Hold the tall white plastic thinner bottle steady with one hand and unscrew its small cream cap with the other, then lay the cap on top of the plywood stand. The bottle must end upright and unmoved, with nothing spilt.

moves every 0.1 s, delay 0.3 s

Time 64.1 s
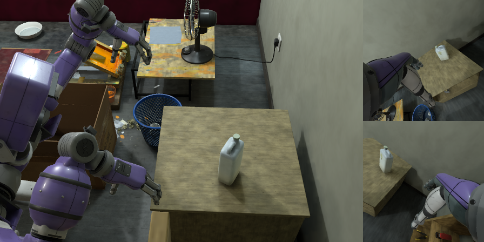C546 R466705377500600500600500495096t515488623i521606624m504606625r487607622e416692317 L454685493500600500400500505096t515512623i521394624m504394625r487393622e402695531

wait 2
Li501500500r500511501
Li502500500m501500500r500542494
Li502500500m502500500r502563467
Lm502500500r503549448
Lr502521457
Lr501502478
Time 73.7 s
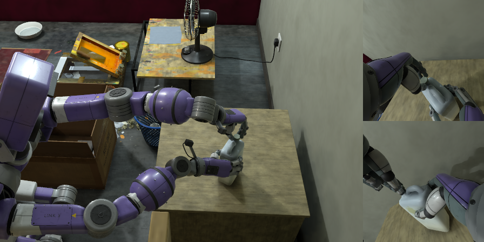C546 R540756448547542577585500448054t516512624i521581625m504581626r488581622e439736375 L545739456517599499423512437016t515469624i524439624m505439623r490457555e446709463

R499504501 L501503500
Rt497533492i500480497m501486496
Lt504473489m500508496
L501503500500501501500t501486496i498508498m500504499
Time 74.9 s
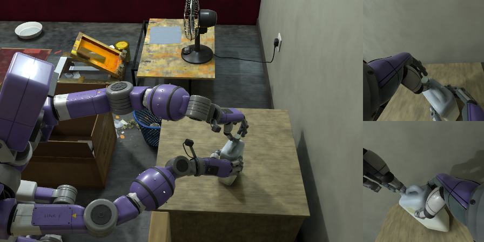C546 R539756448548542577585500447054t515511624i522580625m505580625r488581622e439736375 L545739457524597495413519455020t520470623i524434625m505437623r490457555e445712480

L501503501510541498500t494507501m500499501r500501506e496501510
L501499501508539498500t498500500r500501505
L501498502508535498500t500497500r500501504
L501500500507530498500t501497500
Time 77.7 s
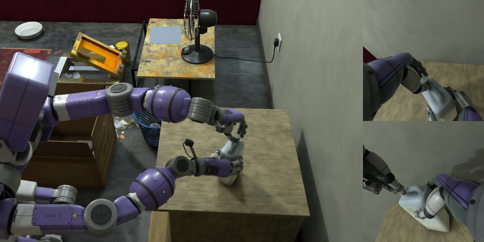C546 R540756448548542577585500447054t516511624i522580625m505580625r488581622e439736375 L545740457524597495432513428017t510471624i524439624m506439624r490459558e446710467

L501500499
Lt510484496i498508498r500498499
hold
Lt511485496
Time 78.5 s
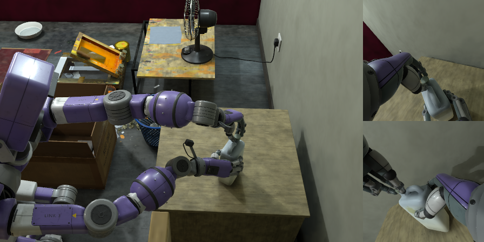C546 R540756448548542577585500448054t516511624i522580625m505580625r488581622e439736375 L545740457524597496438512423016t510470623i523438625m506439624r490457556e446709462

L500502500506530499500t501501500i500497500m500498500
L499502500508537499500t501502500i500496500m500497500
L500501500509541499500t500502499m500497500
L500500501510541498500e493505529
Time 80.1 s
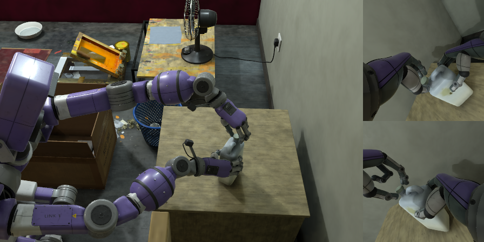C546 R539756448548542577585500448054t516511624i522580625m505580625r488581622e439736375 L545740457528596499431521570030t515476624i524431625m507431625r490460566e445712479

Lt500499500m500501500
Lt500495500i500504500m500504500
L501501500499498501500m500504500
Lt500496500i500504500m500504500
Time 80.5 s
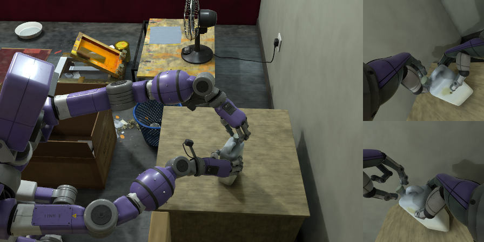C546 R539756448548542577585500448054t516511624i522580625m505580625r488581622e439736375 L544740457528596499431521570029t515475624i524431625m507431625r490460566e445712480

Rt501535492m499487497 L501500499499498501500t500501500i500504500m500505500
L501500500497496502500i500504500
L501500500495494503500t501496499i499500500m499500500
L501500501495491503500t501489498i499501499m500501499r500500498
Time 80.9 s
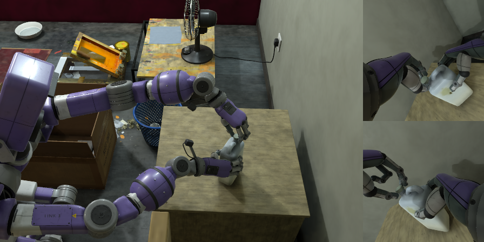C546 R539756448548542577585500448054t516511624i522580625m505580625r488581622e439736375 L545740457527596499429521568022t514473625i524436625m507436625r490460566e445712479

L500500501495488502500r500500497
L500501500494481501500t502490498i500503499m500502499r500500497
L500501499493472501500t503490498i500505499m500504499r500500497e493503526
L500500499492467502500t503488497i499506498m499505498r500500497
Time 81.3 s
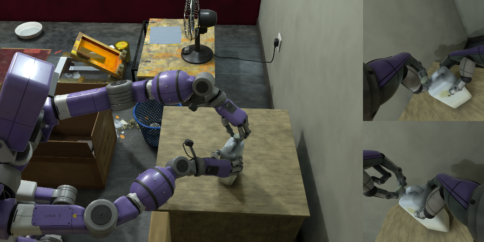C546 R539756448548542577585499448054t516511624i522580625m504580625r488581622e439736375 L545739457523597495420522556019t513471624i523436625m506437625r490460564e444713483

L501500499491465502500t503486496i499507498r500500497
L501501499491465502500t504484496i499508498m500506498r500499497
L501500499491465501500t504483495m500506498r500499497
L501500499491464501500t505482494i498509497
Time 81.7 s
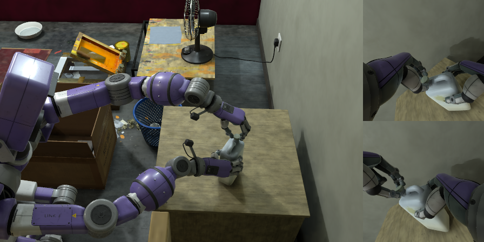C546 R539756448548542577585499448054t516511624i522580625m504580625r488581622e439736375 L544740457523597495403524511018t513471624i524437625m506438624r490460560e442713490

L501500499491464502500r500499498
L501500499491464502500t505483495m500506497
L501500500492465502500
L500500500494473502500
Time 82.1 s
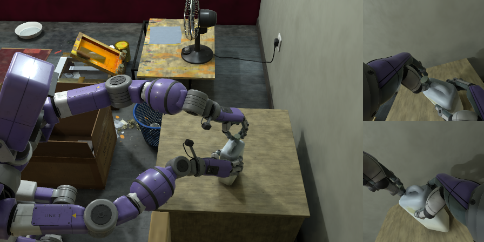C546 R540756448548542577585499448054t516511624i522580625m504580625r488581622e439736375 L545739457524597494411519458017t513470624i523437625m506439624r490458557e444711482

hold
L500501500
L500501500500499500500
Lt507482495m500505499r500499500
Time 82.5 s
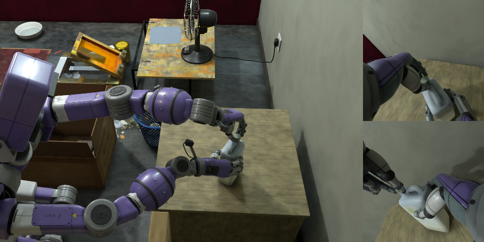C546 R540756448548542577585499448054t516511624i522580625m504580625r488581622e439736375 L545739457524597495433512427017t512470624i523438625m506439624r490458556e446709467

hold
L501501500500501500500t504491498i500504499m500503499
L501501500500503500500t499500500i500501500m500500499r500501500
L500501500502509500500t500501500i500499500m500499500
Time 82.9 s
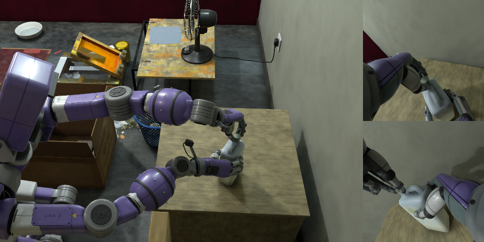C546 R540756447548542577585499448054t516511624i522580625m504580625r488581622e439736375 L545739457524597495433513427017t512470624i523438625m506439624r490457556e446709467

L500502500505519500500t500501500i500498500m500498500e497502530
Rt499535492m501487497 L500502500507532499500t501502500i500497500m500498500
L500501500510543499500t500502500i500497500m500497500
L500501500511547498500t500503500m500497500
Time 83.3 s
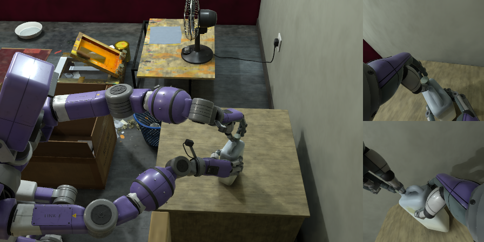C546 R540756448548542577585499448054t516511624i522580625m504580625r488581622e439736375 L545739457524597496423516439021t512473624i523436625m506438624r490458556e445710474

L500500500510544498500e492505524
L501500502509541498500t501501500i500499500m500498500r500501503
L501499501508536498500t502500500i500498500m500498501r500501505
L501500500507532498500t502500500m500498501r500502506
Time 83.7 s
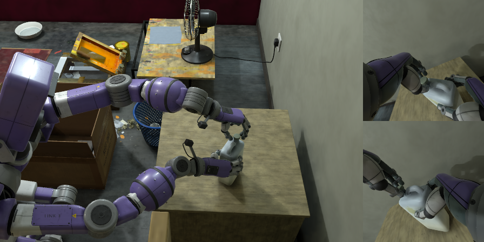C546 R539756448548542577585500448054t516511624i522580625m505580625r488581622e439736375 L544740456523597496403523502027t512476624i523433625m506434624r490458556e442713489

L501500501507530499500t502500500m500498501r500501506
L500501501507526498500i500499500
L499501498509520496500r500500503
L499501499508513495500
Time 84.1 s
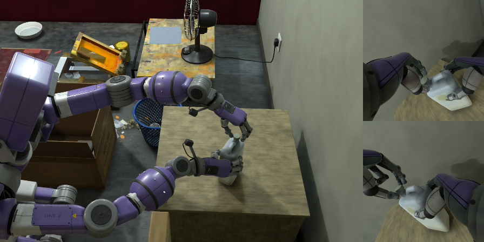C546 R539756448548542577585500448054t516511624i522580625m505580625r488581622e439736375 L545739457523597495417522551029t514476624i524431625m506432625r490460563e443713484

L500500500504506497500
hold
hold
hold
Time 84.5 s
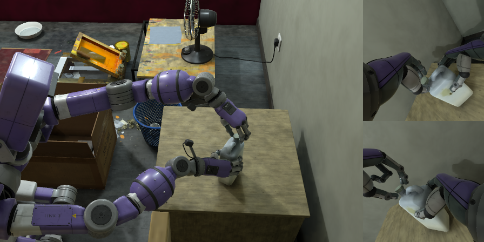C546 R539756448548542577585500448054t516511624i522580625m505580625r488581622e439736375 L545739457528596499431521569030t515476624i524431625m506431625r490460566e444712480

L500500500500499501500t500495500i500504500m500505500
L501500500499498501500
L501500500499498501500t500495500i500504500m500505500
L500501500498498501500t500501500i500504500m500504500
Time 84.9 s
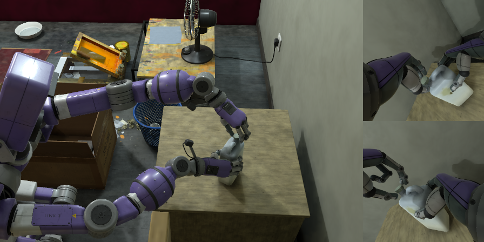C546 R539756448548542577585500448054t516511624i522580625m505580625r488581622e439736375 L544739457528596499431521569028t515475624i524432625m506432625r490460566e444711480

L501501500497496502500i500504500m500503500
L501501501496494503500t501498499i500499500m500501500
L501500500495490503500t501491498i500500499m500502499r500500499
L501500502495486502500t501488497i500502499m500503498r500500497
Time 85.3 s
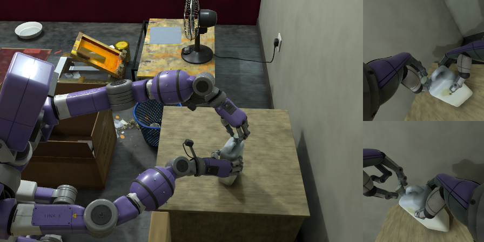C546 R539756448548542577585500448054t516511624i522580625m505580625r488581622e439736375 L545739457526597497427521565022t514474625i524437625m506438625r490460566e445711479

L500500500494478501500t501490498e493504528
L500501499492470501500t502490498m500504499r500500497
L500501499491466502500t503488497i499504499m499505498r500500497
L501500499490464502500t503486497i499505499m499506498
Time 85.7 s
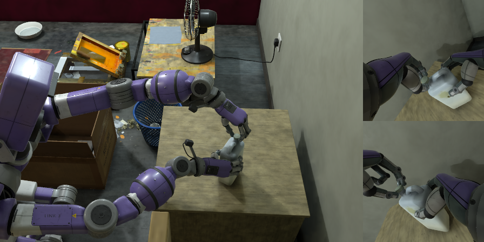C546 R539756448548542577585500448054t516511624i522580625m505580625r488581622e439736375 L545739457524597496414523545019t514471624i524437625m507438625r490460563e443713487

L501500499491464502500t504485496i499506498m499507497r500500497
L501500499491464502500t504483495i499507498m500507497
L501500499491464502500t504482495i498508498m500507497r500499497
L501501499491463502500e506491467
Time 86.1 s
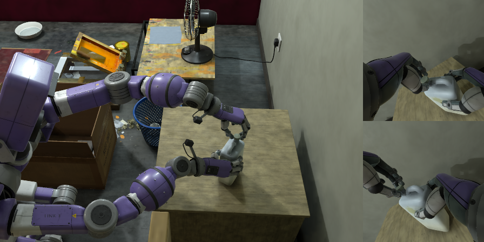C546 R539756448548542577585500448054t516511624i522580625m505580625r488581622e439736375 L544739457523597495403523492018t514471624i524437625m506439625r490460560e442711489

L501501499492465502500
L501500500493466502500i499508497r500499499
L500501500495477501500
L500501499498491500500
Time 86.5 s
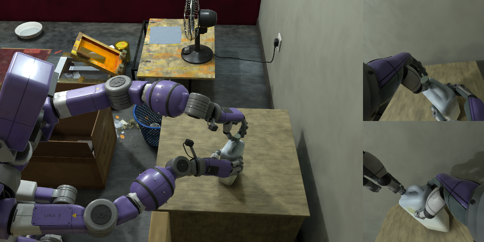C546 R540756447548542577585500447054t516511624i522580625m505580625r488581622e439736375 L545739457524597494421516441017t513471624i523437625m506440624r490459557e445708476

L500501500r500498499
hold
hold
L500501500500501501500t505485495i499506498m500504498
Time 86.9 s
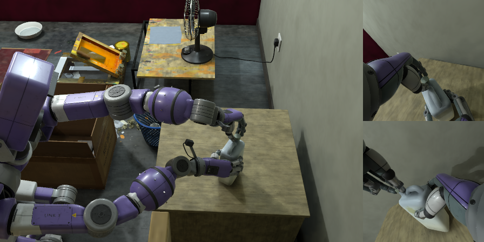C546 R540756447548542577585500447054t516511624i522580625m505580625r488581622e439736375 L545739457524597495434513426017t513471624i523438625m506440624r490458556e446707466

L501501500501505501500t502493498i500502499m500502499
L501501500503515500500t500501500i500499500m500499500
L500501500506526499500
L500501500509538498500t500501500i500498500m500498500
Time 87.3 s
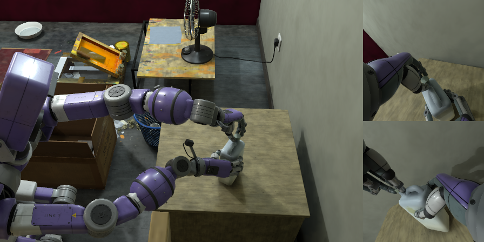C546 R540756447548542577585500447054t516511624i522580625m505580625r488581622e439736375 L545739457524597495432513428018t513471624i523437625m506440624r490456556e446707467

L500501499511547498500t500501500i500498500m500498500e491506544
L500501500510547498500t500503500i500496500m500496500
L500500501509542498500t499504500i500498500m500496500e495504518
L500500501509538498500t499503500
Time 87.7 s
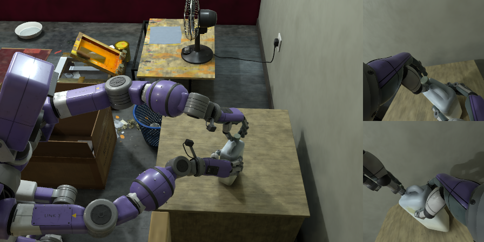C546 R539756448548542577585500448054t516511624i522580625m505580625r488581622e439736375 L545739457524597496405522476022t513474624i523435625m506437624r490456556e443710486

R500503500 L501500501507534498500t501501500i500499501m500497501r500502504
L501501501507531499500r500503506
L501500500507528499500t502499500i500499500m500498501r500503507
Rt501535492i498481497m499487497 L500500499508523497500i500499500r500501506
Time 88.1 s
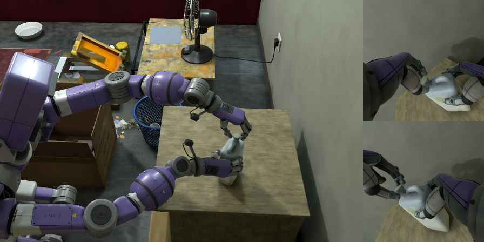C546 R539756448548542577585500448054t516511624i522580625m505580625r488581622e439736375 L545739457524597495410524535029t513477624i523433625m506433624r490457557e442712489

L499501498509518495500r500500504
L499501500507510496500
Lr500500501
hold
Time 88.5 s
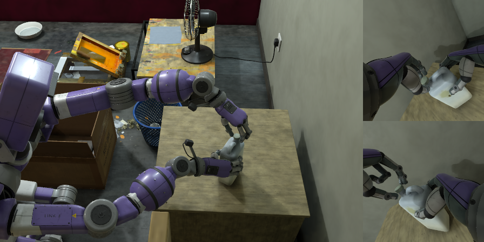C546 R539756448548542577585499448054t516511624i521580625m504580625r488581622e439736375 L545739457527596498429521567030t515476624i524431625m506431625r490460565e444711480

L501500500500500500500
hold
hold
L500501501499499501500t500498500i500502500m500501500
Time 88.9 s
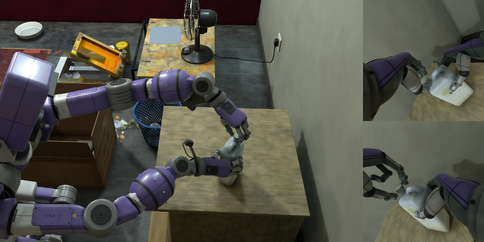C546 R539756448548542577585499448054t516511624i521580625m504580625r488581622e439736375 L545739457528596500431520570030t515476624i524431625m506431625r490460566e444711480

L500501501499498501500t500495500i500505500m500505500
L501500500499498501500i500505500
L501501500498498501500t500495500i500505500m501505500
L501500499497496502500t500499500i500501500m501500500
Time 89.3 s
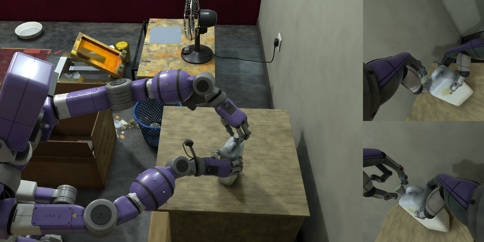C546 R539756448548542577585499448054t516511624i521580625m504580625r488581622e439736375 L544739457527596499430521568026t515474624i524433626m506433625r490460566e444711480

L501501501496493503500t501494498i500502499m500501499
L501501500495490502500t502487496i499505498m499504498r500500497
L501501501495486502500t502481494i499508497m499507497
L500500500494478502500t502489497i499505498m500504498r500500497
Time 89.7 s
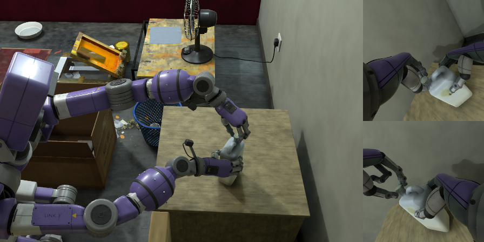C546 R539756448548542577585499448054t516511624i521580625m504580625r488581622e439736375 L545739457525597497425521563021t514472624i524437625m507436625r490460566e444710480

L500500500492470501500m500504499r500500497e493498525
L500500500491466501500t503488497i499506499
L501500500490464502500t503486496i499507498m500505498r500500497
L501500500490462502500t503484495i499508497m500506497r500499497
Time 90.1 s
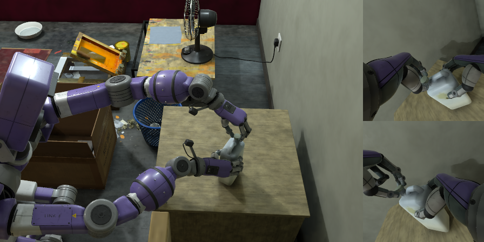C546 R540756448548542577585499448054t516511624i521580625m504580625r488581622e439736375 L544739457524597496409524533018t514470624i524437625m506437624r490460562e442712489

L501501500491463502500
L501500499491462502500r500499498e506491473
L501500500491462502500i498508498r500499498
L501500500492464502500
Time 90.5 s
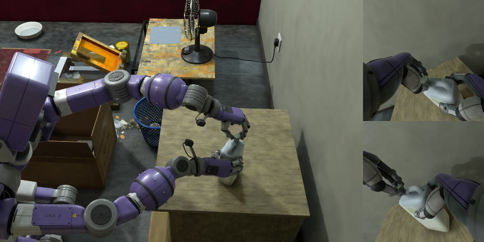C546 R540756448548542577585499448054t516511624i521580625m504580625r488581622e439736375 L544739457523597495405522477017t514470624i524438625m506438624r490459558e443709486

L501500500492467502500
Rt499535492i500481497r500496500 L500499500495477501500
L499498500
L500496500
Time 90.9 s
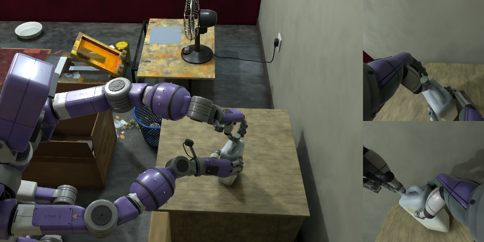C546 R540756448548542577585499448054t516511624i521580625m504580625r488581622e439736375 L545739457524597494430513429017t513471624i523438625m506438623r490458556e445707468

L500495500
L500496499
hold
hold
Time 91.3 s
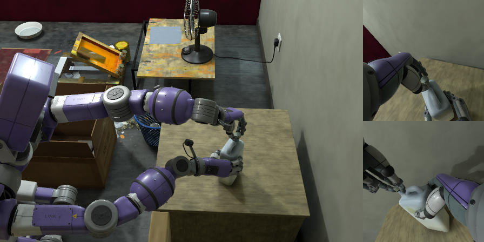C546 R539756448548542577585499448054t515511624i521580625m504580625r488581622e439736375 L545737457524597495436512424017t514470624i523438625m506438623r490458556e445706462

hold
R500501500t500530495i499484498m500489498 L495493507500502501500
R500500500t500513499i500493499m500495499r500498500e501494500 L489486516501504502500
Rt501500500i500501500m500501500r500501500 L483488529501508503500
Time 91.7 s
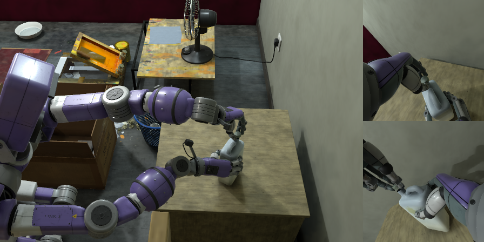C546 R539756448548542577585499448054t515511624i521580625m504580625r488581622e439736375 L545737457524597495436512424017t515470624i523438625m506438623r490458556e445705462

R500500500t500499500 L478495538502511505500
Rt500499500i500502500m500502500r500502500 L477507542502513506500e485502560
R499499498t500499500i500502500m500502500r500503500 L480520536502513506500e483506550
R494497490t500496500i500504500m500504500r500505500 L486535525502513506500
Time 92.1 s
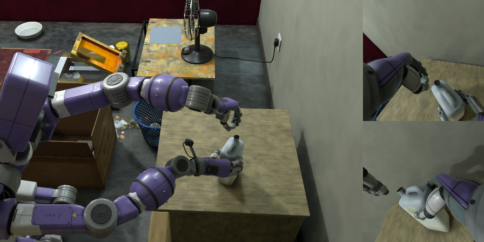C546 R539756448547542577585500448058t515509624i521581625m504582625r488582622e439735375 L537732468519598495428511432017t515470624i523438625m506438623r490458556e442703484

R488495481t500491499i500509500m500509500r500509500 L494546511502513506500
R483493470t500488499i500514500m500514500r500513500 L499551502503513506500
R479492465t500488500i500515500m500516500r500513499e495501449 L500552501503512506500
R478492465i500509500m500509500r500509499e493498452 L501553500503513506500
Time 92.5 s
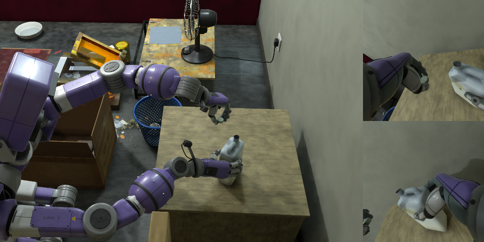C546 R537755443548542577585500447068t515504624i521587625m504587625r488588622e439736367 L531746479510599496415506448017t515470624i523438625m506438623r490458556e437709500

R481493471r500505500e492498462 L501551500502512505500
R489496484 L500546500501507503500m500504499r499499500
L500541500
R500501500 L500532500
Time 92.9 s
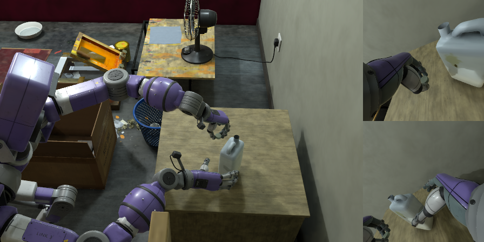C546 R528751429548542577585500447094t515492624i522601626m504601625r488601621e436736347 L531769479500600500406500465017t515470624i523438625m506438623r490458556e438719500

L500524500e500508498
L500516500
L500511500
L500506500
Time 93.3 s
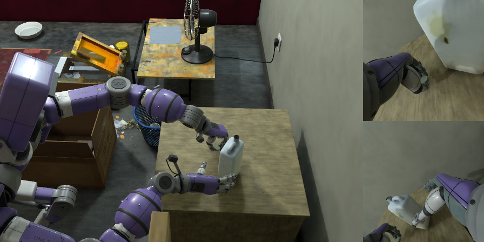C546 R527751427547542577585500448094t515492624i522601626m504601625r488602622e436736346 L531784479499600500405499467017t515470623i523437625m506438624r489457556e438726499

hold
hold
L500502500500501500500t501488497i499506498m500504499
L500502500500502500500t500496499i500502499m500501499
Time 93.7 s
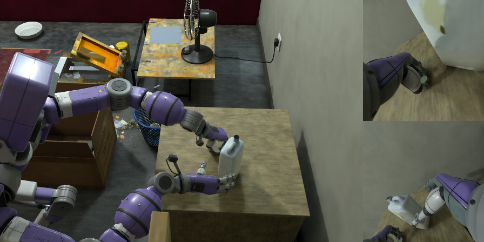C546 R527751428547542577585500448094t515492624i522601626m504601625r488602622e436736346 L531787479500600500406500467017t515470624i523438625m506438624r489457556e438727498

Lt500501500i500499500m500499500
Lt500501500i500499500m500499500
L500501500t500502500i500499500m500498500
L499498500t500503500i500498500m500498500
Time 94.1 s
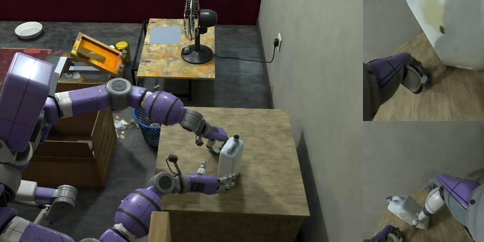C546 R527751428547542577585500448094t515492624i522601626m504601625r488602622e436736346 L531787479500600500405500469019t514471624i524436625m506437624r489457556e438727499

L499489500t500506500i500493500m500494500r500501501
L498477501t501509500i500490500m500491500r500501505
L490468501t501507501m500492501r501503506
L482463501r501502506
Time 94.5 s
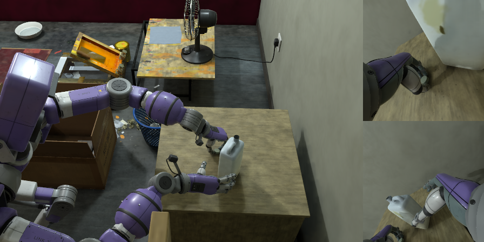C546 R527751428547542577585500448094t515492624i522601626m504601625r488602622e436736346 L531785479500600500405500469026t514474624i524433625m506433624r489457556e438726499

L478464501m500498501r500501505e487481522
L479472501e487484519
L487484501r500500502
hold
